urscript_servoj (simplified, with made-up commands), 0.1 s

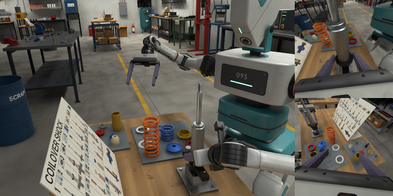R joints -64 63 96 115 -62 84 -32, 341 -449 985, 58 42 -70, 58 -81 0, 128. L joints 59 36 -57 87 -63 82 -71, 428 31 837, -33 -75 -57, -92 40 0, 73. Torso joints 237. Base. Camera 984 512 1357, -54 -76 -37, -81 59 -4
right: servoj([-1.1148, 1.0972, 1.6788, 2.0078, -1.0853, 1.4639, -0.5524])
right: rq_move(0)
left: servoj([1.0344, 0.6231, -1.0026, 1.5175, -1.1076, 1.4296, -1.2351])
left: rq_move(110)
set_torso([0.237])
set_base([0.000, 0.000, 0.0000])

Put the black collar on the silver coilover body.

right: servoj([-1.1147, 1.0981, 1.6783, 2.0063, -1.0845, 1.4640, -0.5533])
left: servoj([1.0375, 0.6224, -1.0084, 1.5244, -1.1183, 1.4271, -1.2261])
left: rq_move(80)
set_base([0.000, 0.000, 0.0001])
